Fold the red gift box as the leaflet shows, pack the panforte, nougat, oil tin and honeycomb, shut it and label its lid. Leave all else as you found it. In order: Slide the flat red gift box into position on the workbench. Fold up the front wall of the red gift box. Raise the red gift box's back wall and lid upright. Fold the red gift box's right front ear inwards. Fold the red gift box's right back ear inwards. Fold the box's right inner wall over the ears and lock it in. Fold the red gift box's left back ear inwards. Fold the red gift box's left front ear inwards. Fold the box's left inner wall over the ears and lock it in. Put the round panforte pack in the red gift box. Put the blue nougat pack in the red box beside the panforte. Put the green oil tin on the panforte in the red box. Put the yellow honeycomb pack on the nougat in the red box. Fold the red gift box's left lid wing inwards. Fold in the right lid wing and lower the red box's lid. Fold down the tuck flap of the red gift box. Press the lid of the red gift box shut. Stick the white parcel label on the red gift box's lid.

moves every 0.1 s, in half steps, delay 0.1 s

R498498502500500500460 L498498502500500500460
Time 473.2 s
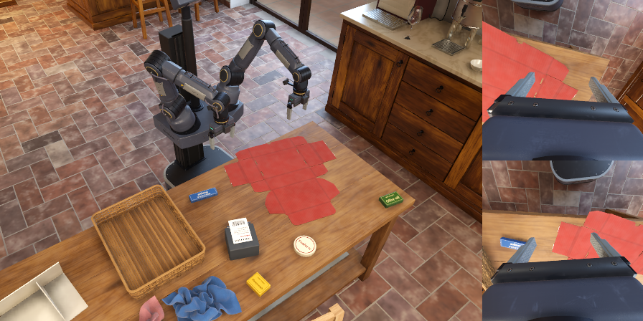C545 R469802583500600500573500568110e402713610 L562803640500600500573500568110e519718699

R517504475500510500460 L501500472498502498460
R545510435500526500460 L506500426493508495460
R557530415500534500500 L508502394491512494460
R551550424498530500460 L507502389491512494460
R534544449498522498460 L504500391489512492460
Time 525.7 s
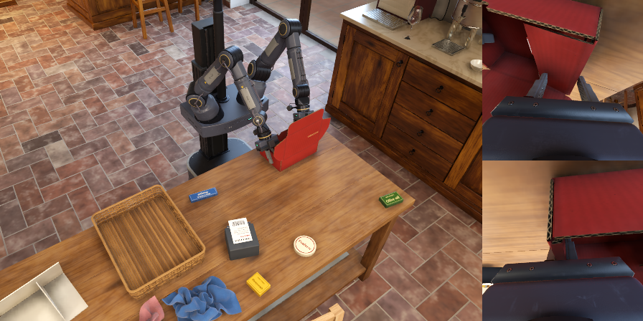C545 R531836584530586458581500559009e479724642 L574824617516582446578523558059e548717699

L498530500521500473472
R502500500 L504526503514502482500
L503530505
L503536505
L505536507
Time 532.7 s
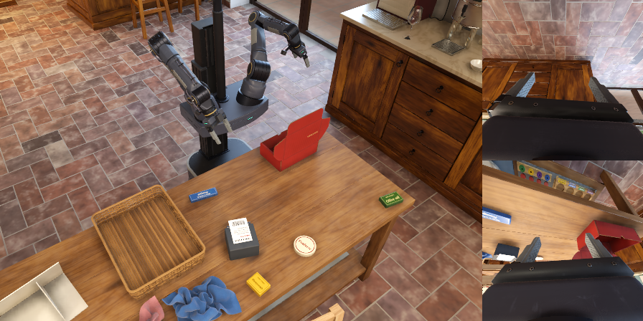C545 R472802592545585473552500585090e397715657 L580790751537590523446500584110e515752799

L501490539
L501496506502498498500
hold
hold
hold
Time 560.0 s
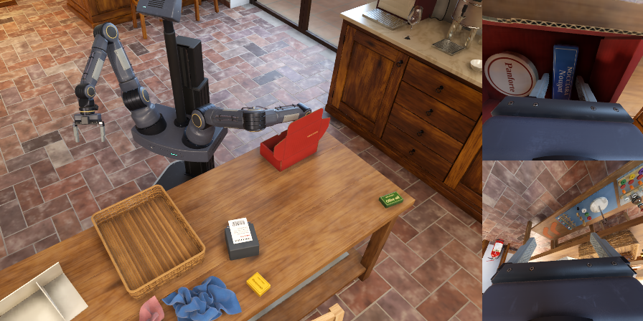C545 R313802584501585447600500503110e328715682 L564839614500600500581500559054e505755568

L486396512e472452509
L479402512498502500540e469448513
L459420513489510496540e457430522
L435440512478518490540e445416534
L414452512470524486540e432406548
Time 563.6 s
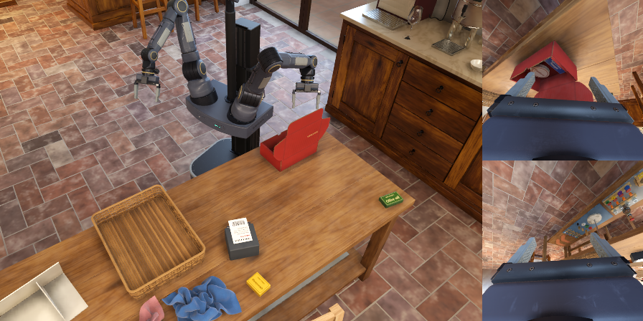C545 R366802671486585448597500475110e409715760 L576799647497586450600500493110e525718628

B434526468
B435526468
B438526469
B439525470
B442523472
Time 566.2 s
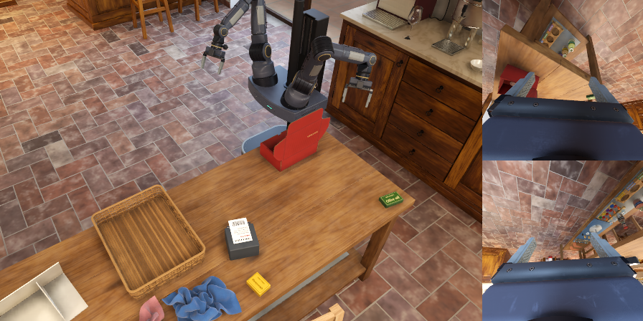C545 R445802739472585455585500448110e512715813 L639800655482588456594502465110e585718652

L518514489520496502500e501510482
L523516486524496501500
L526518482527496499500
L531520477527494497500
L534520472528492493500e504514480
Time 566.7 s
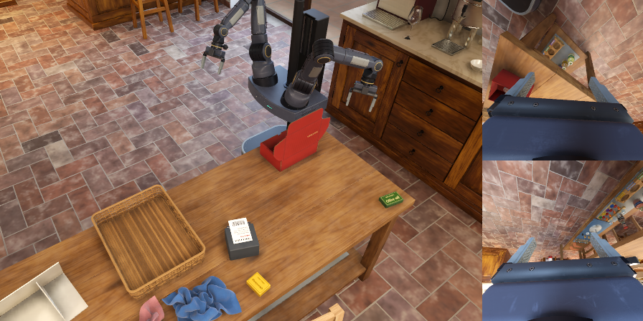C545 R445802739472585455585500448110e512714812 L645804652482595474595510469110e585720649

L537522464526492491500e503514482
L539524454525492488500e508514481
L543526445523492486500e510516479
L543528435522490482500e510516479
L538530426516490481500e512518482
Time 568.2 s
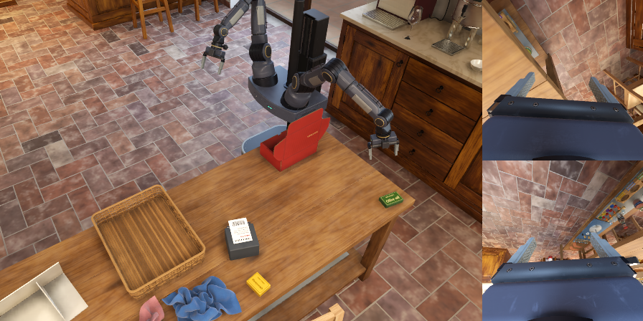C545 R445802739472585455585500448110e512715813 L665828583523597491597477504110e598736634

L480496390465484502500e525516495
L480490403467484504500e523516496
L480486413468484506500e521516498
L482482421470486509500e521514498
L484478432472486509500e520510500
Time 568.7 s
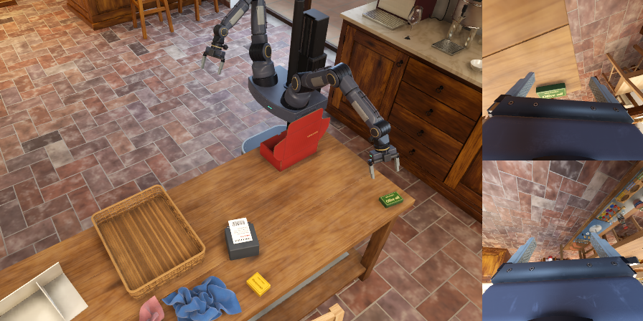C545 R445802739472585455585500448110e512715813 L660827554525591466595483525110e605741632

L487476441474488507500e518508501
L490480453478490506500e514508501
L493482464482492507500e510508500
L495484475487494506500e508506501
L497488485491496504500e506502501
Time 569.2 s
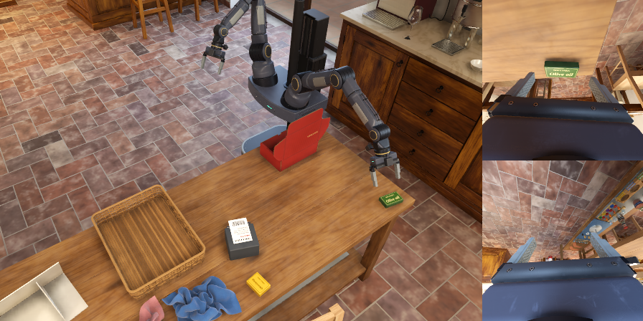C545 R445802739472585455585500448110e512715812 L657822538523584450593497538110e609744632

L499492494e504500501
hold
hold
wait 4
L499496504
hold
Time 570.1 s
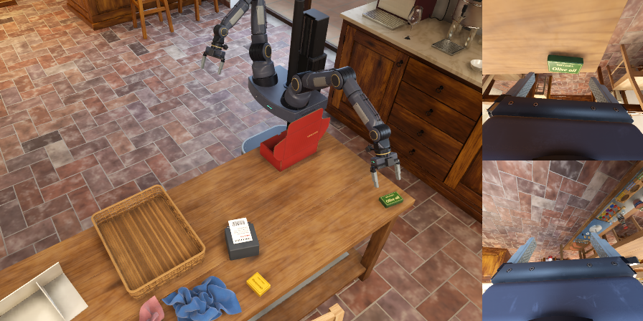C545 R445802739472585455585500448110e512714812 L656821536522582447592500539110e610744632

hold
hold
L514528482498500500497
L525556466498502498500
L525568462
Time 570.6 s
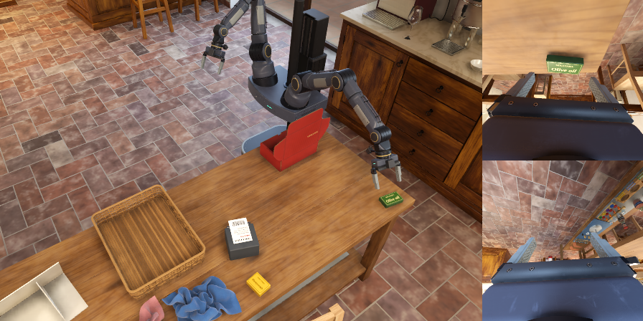C545 R445802739472585455585500448110e512714812 L658825534522582447592500539109e610746631

L518552467500500500496
L511544472
L508534479498500500496
L504516489
L502502498498500500496
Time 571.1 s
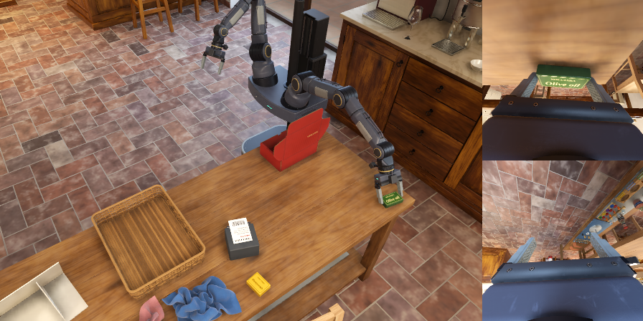C545 R445802739472585455585500448110e512714812 L662838526522582447592500539099e614765623

hold
L500496502500500500496
hold
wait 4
L500498502
Le489502494
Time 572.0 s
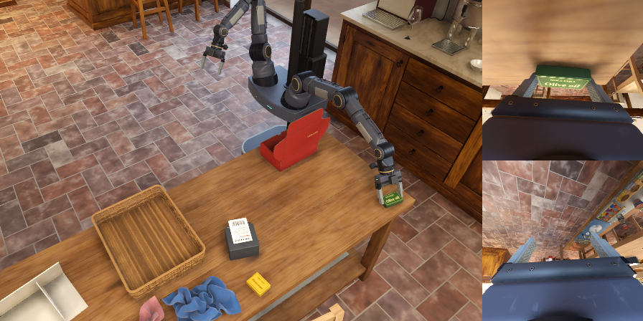C545 R445802739472585455585500448110e512714812 L662838526522582447592500539095e614766623

Le480504488
Le476504487
Le478506488
Le480506488
Le480508488
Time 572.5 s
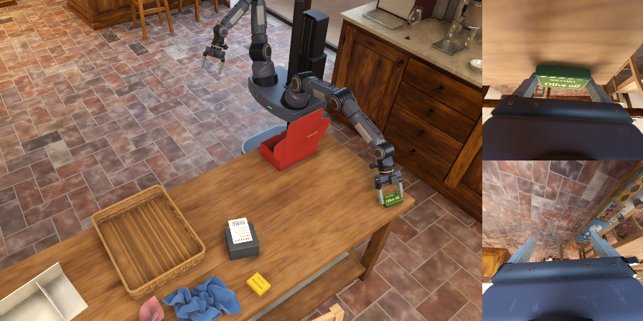C545 R445802739472585455585500448110e512715813 L662838526522582447592500539095e610766620

L499490504
L497468506
L493440513e482456509
L484418534
L477416559504500501500
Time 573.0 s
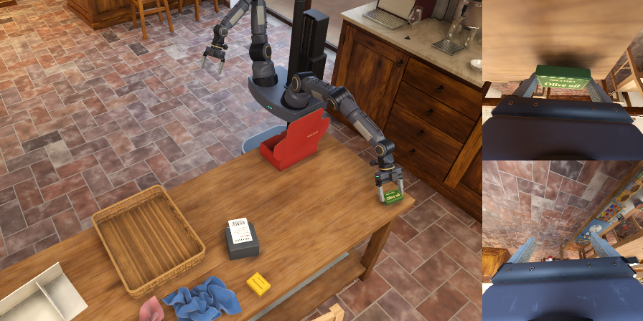C545 R445802739472585455585500448110e512715813 L661832527522582447592500539095e605762620

L470440592511502504500
L466470614517502507500
L463480623519500508500
L463482623519500508500
L462482625519502508500
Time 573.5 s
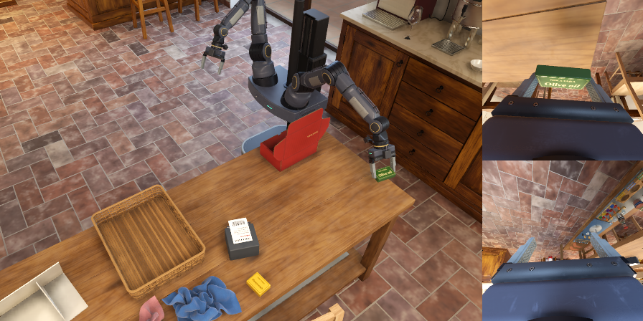C545 R445802739472585455585500448110e512714812 L653818551519587455592500538095e598736634

L464480628517502507500
L462480627517502507500
L462480627519500508500
L465482624519500506500
L464482628519502506500
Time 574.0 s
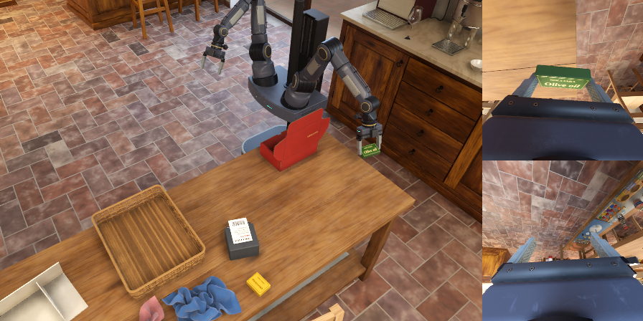C545 R445802739472585455585500448110e512714812 L643814584512594469593500537095e593718655

L462482627521502508500
L459482622523502508500
L451484621521502508500
L439486617517504505500
L429490609515506505500
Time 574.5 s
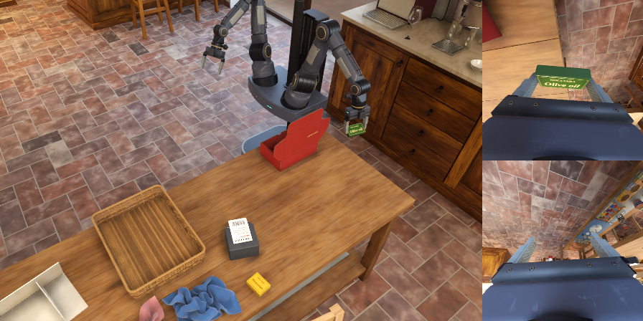C545 R445802739472585455585500448110e512714812 L632809617506599486594500535095e594709682

L419494595513508505500
L406496580513508505500
L394498553510506502500
L388498511498498498500
L388498469489490496500
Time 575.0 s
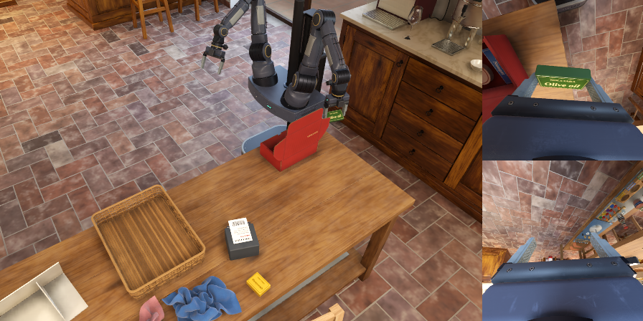C545 R445802740472585455585500448110e512714812 L608808640502600496596500529095e593709708

L391498441483486495500
L396500427481484494500
L399498422479484494500
L401498422477484492500
L401500422474484487500
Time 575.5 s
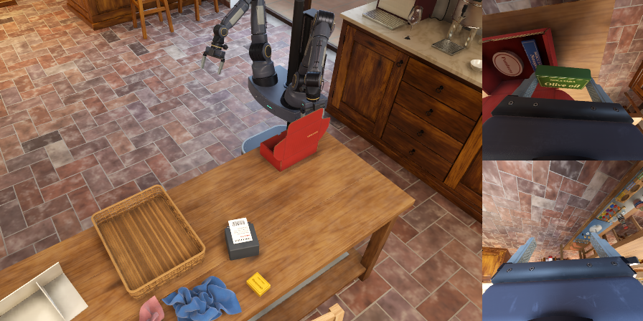C545 R445802739472585455585500448110e512714812 L579808626510598482591498541095e592708699

L397502422470484484500
L401502422468486484500
L406506425468486486500
L416522435472486489500
L437542454478488490500
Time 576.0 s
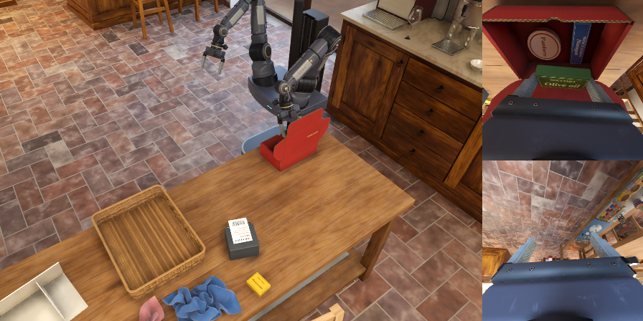C545 R445802739472585455585500448110e512714813 L553809606528588461584498554095e594715662

L466566475487494493500
L491576492494498499500
L502570500
L504552503500500500500
L501540504
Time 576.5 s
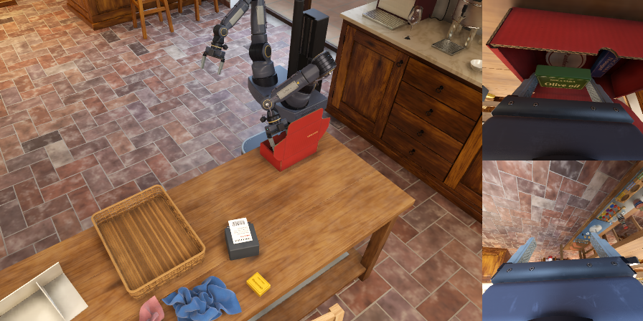C545 R445802739472585455585500448110e512714813 L544825599534582453581500559095e585730637

L502528502500500500513
L502514500
hold
hold
hold
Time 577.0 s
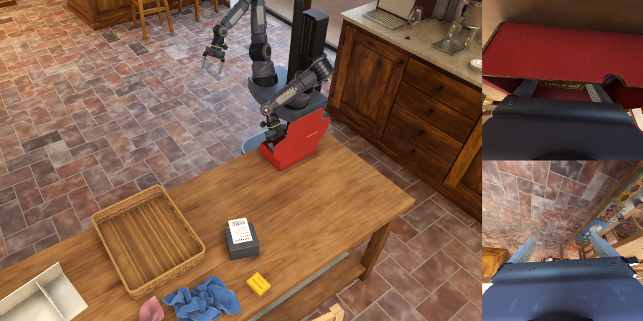C545 R445802739472585455585500448110e512714813 L544832599534582453581500559095e583733632

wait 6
L502500500
hold
hold
L497450507
L493400515500498500500e522448557
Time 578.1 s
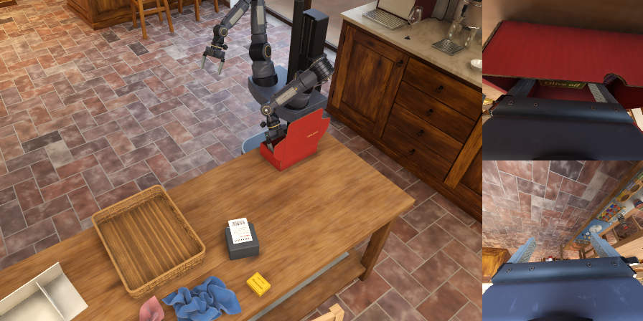C545 R445802739472585455585500448110e512714812 L544832599534582454581499559108e583733632

L490382531502492502500e522446565
L491392545504482503496
L489402559506470503500
L489412567507464505500
L494448544504476503496
